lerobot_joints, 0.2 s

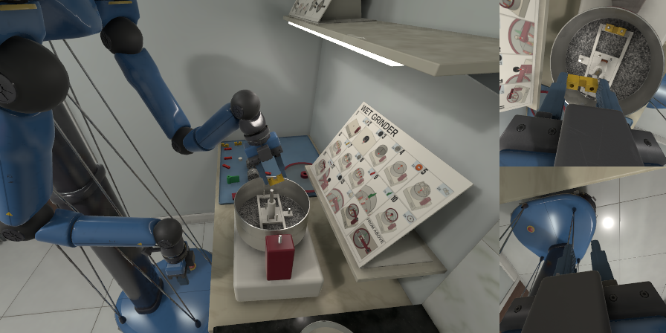R joints 0 -36 115 0 -80 0, 204 -217 38, -1 0 -100, 0 -100 0, 26. L joints -38 26 105 -5 -110 -52, 508 -100 331, 33 -15 -93, -95 -6 -32, 45. Torso joints 786. Base. Camera 409 -620 758, 4 80 -59, 100 -8 -4
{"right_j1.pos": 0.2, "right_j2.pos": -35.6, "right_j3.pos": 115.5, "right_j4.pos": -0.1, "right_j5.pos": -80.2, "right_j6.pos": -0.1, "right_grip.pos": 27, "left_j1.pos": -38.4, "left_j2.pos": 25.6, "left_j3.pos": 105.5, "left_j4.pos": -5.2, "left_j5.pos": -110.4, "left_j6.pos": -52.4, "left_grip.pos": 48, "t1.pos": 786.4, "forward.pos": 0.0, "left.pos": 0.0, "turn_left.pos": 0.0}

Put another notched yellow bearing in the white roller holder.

{"right_j1.pos": 0.0, "right_j2.pos": -35.5, "right_j3.pos": 115.5, "right_j4.pos": -0.1, "right_j5.pos": -80.3, "right_j6.pos": 0.1, "right_grip.pos": 27, "left_j1.pos": -40.8, "left_j2.pos": 25.0, "left_j3.pos": 100.7, "left_j4.pos": -4.6, "left_j5.pos": -106.2, "left_j6.pos": -52.3, "left_grip.pos": 38, "t1.pos": 786.4, "forward.pos": -0.1, "left.pos": 0.1, "turn_left.pos": 0.0}
